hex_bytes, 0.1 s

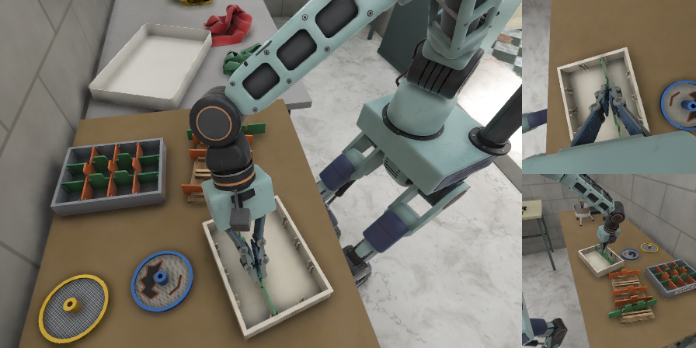R 7 507 185, 19 90 -40, -91 1 -42, 3. Camera 569, 2 79 62, 100 -3 0

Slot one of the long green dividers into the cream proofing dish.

7EE80281F800800800FFF
